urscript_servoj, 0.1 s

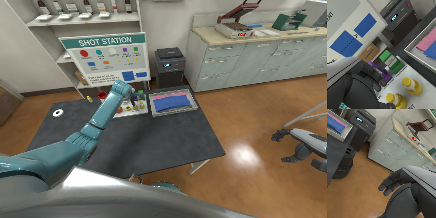R joints 12 111 -35 139 39 -37 75, 357 -377 203, 0 0 -100, 100 -1 0, 62, tips 15 8 124, 21 86 125, 4 85 125. L joints 29 21 -15 92 5 -80 35, 556 313 83, -2 2 -100, -93 -37 1, 36, tips 15 -21 124, 21 -72 125, 4 -72 125. Torso joints 359. Base. Camera 125 17 609, 61 14 -78, 22 -98 0
servoj([0.2092, 1.9383, -0.6054, 2.4284, 0.6881, -0.6395, 1.3133]) # right
rq_move(90) # right
set_thumb([0.015, 0.008, 0.124]) # right
set_index([0.021, 0.086, 0.125]) # right
set_middle([0.004, 0.085, 0.125]) # right
servoj([0.5041, 0.3715, -0.2549, 1.6037, 0.0792, -1.4020, 0.6057]) # left
rq_move(160) # left
set_thumb([0.015, -0.021, 0.124]) # left
set_index([0.021, -0.072, 0.125]) # left
set_middle([0.004, -0.072, 0.125]) # left
set_torso([0.359])
set_base([0.000, 0.000, 0.0000])

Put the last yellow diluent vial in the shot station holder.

servoj([0.2093, 1.9381, -0.6050, 2.4292, 0.6880, -0.6406, 1.3137]) # right
rq_move(88) # right
set_index([0.021, 0.085, 0.125]) # right
set_middle([0.004, 0.085, 0.126]) # right
servoj([0.5247, 0.3964, -0.2245, 1.6621, 0.1054, -1.4832, 0.5912]) # left
rq_move(149) # left
set_thumb([0.015, -0.019, 0.124]) # left
set_index([0.021, -0.073, 0.125]) # left
set_middle([0.004, -0.074, 0.125]) # left
set_base([0.000, 0.000, 0.0001])
